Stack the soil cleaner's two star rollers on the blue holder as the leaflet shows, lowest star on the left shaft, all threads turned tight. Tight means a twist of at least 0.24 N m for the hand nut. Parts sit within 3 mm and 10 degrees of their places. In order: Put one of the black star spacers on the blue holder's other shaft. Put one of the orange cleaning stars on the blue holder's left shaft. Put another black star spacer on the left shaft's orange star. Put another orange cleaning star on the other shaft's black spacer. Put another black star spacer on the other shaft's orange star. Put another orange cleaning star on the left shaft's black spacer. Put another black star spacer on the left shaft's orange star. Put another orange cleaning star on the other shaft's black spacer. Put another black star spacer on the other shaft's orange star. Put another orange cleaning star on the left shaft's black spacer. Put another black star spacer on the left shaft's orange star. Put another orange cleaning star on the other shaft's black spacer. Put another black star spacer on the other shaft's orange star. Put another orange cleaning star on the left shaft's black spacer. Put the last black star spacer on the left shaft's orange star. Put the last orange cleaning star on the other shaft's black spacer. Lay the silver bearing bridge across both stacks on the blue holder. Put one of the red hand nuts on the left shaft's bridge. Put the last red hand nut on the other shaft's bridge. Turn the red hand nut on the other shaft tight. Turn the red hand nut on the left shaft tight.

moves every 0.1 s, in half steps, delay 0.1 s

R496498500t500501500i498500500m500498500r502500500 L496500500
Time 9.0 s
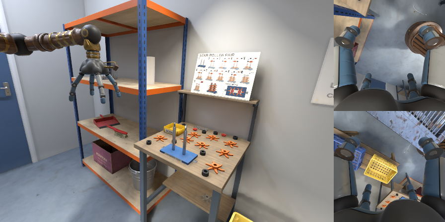C516 R555541238500600500440500580195t500390679i609500679m500609679r391500679e471483176 L413542443500600500560500420195t500610679i610500679m500390679r390500679e310483463

Rt500506501i491500502m500491502r509500502
Rt500531508i480500505m500480505r520500505
Rt500531508i480500505m500480505r520500505 L498498501
Rt500531505i480500504m500480504r520500504
R498496501t500531501i480500502m500480502r520500502
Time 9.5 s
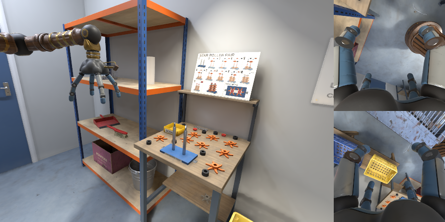C516 R554541238500600500440500580149t500421687i590500684m500590684r410500684e471483176 L413542443500600500560500420195t500610679i610500679m500390679r390500679e310483463

Rt500527499i480500501m500480501r520500501
Rt500520497i480500500m500480500r520500500
Rt500513496i484500499m500484499r520500499
Rt500512495i488500498m500488498r520500498
Rt500511495i492500498m500492498r519500497
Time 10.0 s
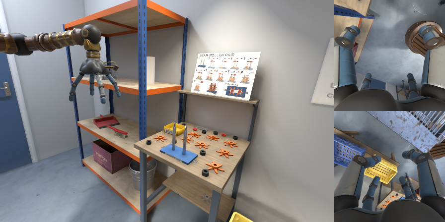C516 R555541238500600500440500580084t500456684i560500685m500560685r442500685e471483176 L413542443500600500560500420195t500610679i610500679m500390679r390500679e310483463

Rt500507496i493500498m500493498r519500496
Ri494500498m500494498r519500495
Ri495500497m500495497r518500494
Ri495500497m500495497r518500493
Rr517500492
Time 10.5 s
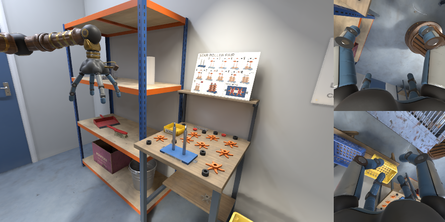C516 R555541238500600500440500580064t500466679i549500680m500549680r474500676e471483176 L413542443500600500560500420195t500610679i610500679m500390679r390500679e310483463

R494496501r516500491
R492496502r516500490
R494496501r515500489
Rr514500489
Rr514500488
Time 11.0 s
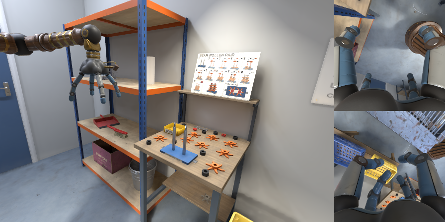C516 R554540239500600500440500580062t500466679i548500679m500548679r496500663e471483176 L413542443500600500560500420195t500610679i610500679m500390679r390500679e310483463

R499496503502498499500r513500487 L499498498499498498500
R499496512514494502500r512500487 L512490488491492491500
R500494522528488506500r511500486 L528480475482486482500
R502492530542482508500r510500486 L540472464471482472500
R501492538551478508500r509500485 L545464460460480468500
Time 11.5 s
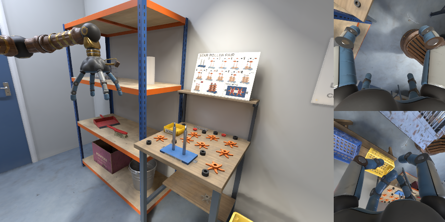C516 R555539244495598519434482573062t500466679i548500679m500548679r517500640e471489175 L419538438513598488566482427195t500610679i610500679m500390679r390500679e309490463

R500492540556480506500r508500485 L539454461453482467500e477574494
R498490541560484504500r507500485 L529444464450488467500e471578490
R493490541563488505500r504500488 L515430463447492466500
R493488539563492505500r502500491 L506420462447494468500
R493486541562494503500r500500493 L493414463448498472500
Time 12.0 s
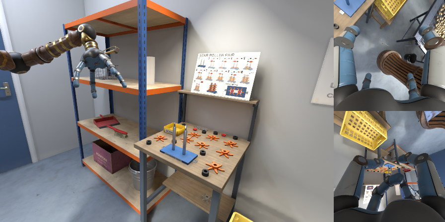C516 R554536257484573567427446542062t500466679i548500679m500548679r526500619e469511177 L428520426543575450561435455195t500610679i610500679m500390679r390500679e302510460

R497486544563496505500r500500494 L480412463449504474500
R501484547563500507500 L466412468455512473500e490564480
R502482550563502507500r500500498 L453418472464518471500e495558480
R505480555564504508500 L438434477473526464500
R511476559563508511500 L426456485481532458500
